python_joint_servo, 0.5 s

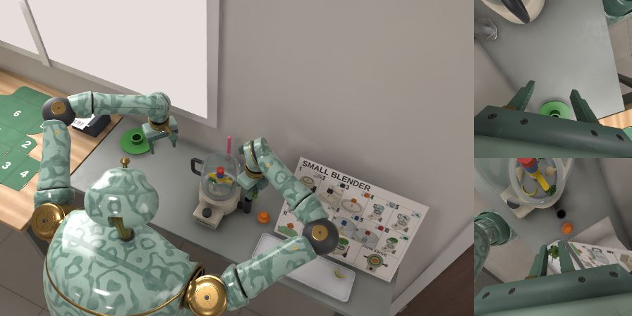R joints 129 44 -100 107 -107 113 -43, 472 -197 204, 1 0 -100, 93 -37 1, 20. L joints 135 31 -122 93 146 -92 129, 533 178 164, 0 0 -100, -77 64 0, 70. Torso joints 252. Base. Camera -243 -409 1318, 58 22 -78, 42 -91 5
right.servo_j([2.249, 0.769, -1.748, 1.874, -1.860, 1.980, -0.756])
right.gripper.move(0.020)
left.servo_j([2.361, 0.544, -2.125, 1.627, 2.543, -1.607, 2.244])
left.gripper.move(0.070)
torso.move(0.252)
base.move(0.000, 0.000, 0.000)

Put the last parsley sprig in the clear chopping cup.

right.servo_j([2.215, 0.443, -1.671, 1.621, -1.838, 2.006, -0.429])
right.gripper.move(0.019)
